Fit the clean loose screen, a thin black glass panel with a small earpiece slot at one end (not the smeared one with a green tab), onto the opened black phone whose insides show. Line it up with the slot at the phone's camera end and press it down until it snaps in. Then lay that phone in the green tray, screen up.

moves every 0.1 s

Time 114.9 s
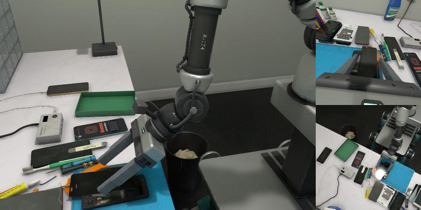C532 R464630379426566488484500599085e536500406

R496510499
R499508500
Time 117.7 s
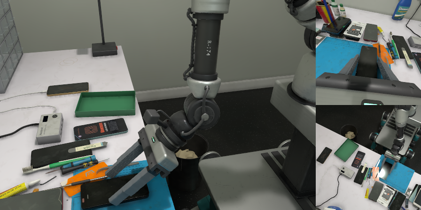C532 R471633372427566482476500597073e534502408

hold
hold
R500500500500500500510
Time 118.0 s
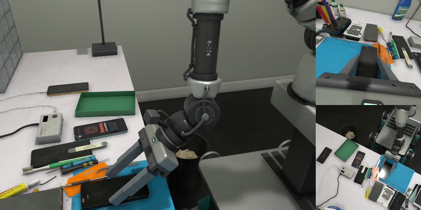C532 R471633372427566482476500597073e534502408

R500500500500500500509
hold
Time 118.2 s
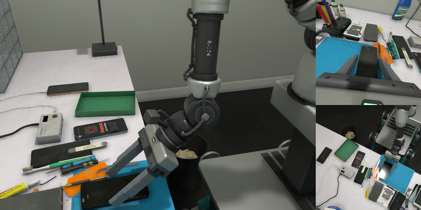C532 R471633372427566482476500597082e534502408

hold
R500498500
R500494500
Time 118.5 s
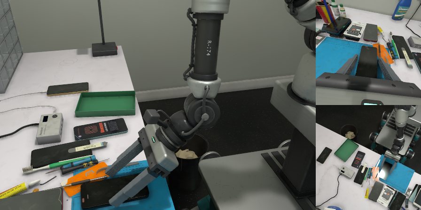C532 R471633372427566482476500597082e534502408

R500493500
R500494500
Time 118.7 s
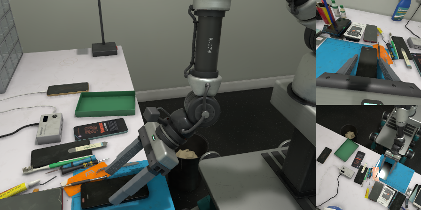C532 R471631372427566482476500597082e535501408

R500498500500500500472
R500500500
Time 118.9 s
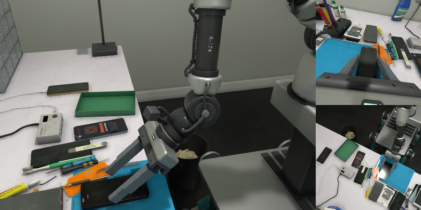C532 R471631372427566482476500597064e536500408

R500503500
R500507500
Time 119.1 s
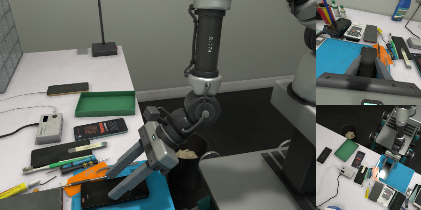C532 R471632372427566482476500597054e536501408

R501509500
R501510500
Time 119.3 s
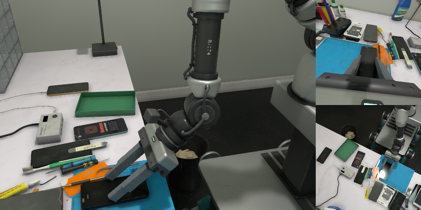C532 R470633372426565482476500597054e535502408

R503510500e492509504
R504513501e491510507
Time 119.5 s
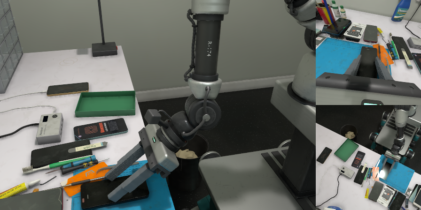C532 R470633372426564482476500597054e534503408

R504515502e491511507
R505517502e491512506
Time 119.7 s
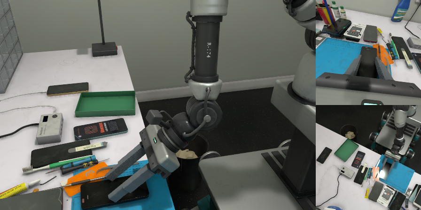C532 R470633372425564482476500597054e533504410

R505517501e492511504
hold
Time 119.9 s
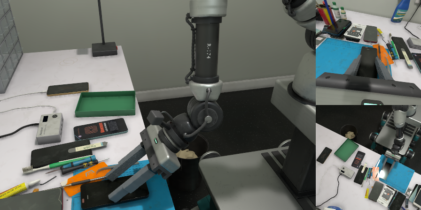C532 R471633372424563481476499597054e532505411

hold
hold
R502508501
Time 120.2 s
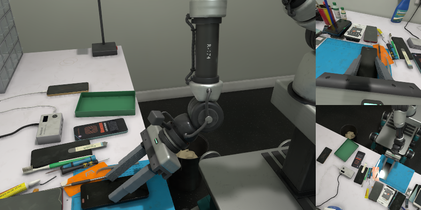C532 R471633372424562481476499597054e532505411

R500500501
R499497501
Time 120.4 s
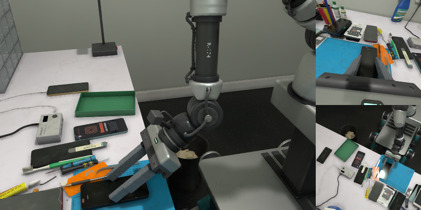C532 R471633372425564482476500597054e533504411

R498496501501500497531
R499497500
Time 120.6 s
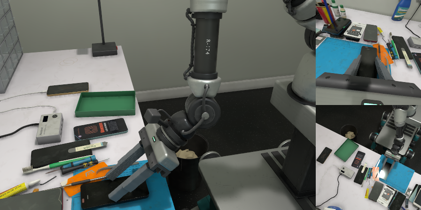C532 R471632372427566482476500597056e534502411

R500500500
R500505500
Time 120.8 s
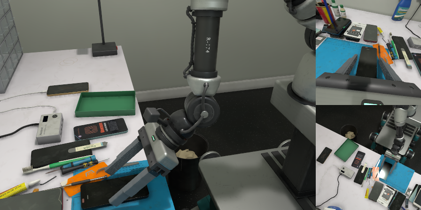C532 R471632372427566482476499597085e534502411

R500508500
R500509500
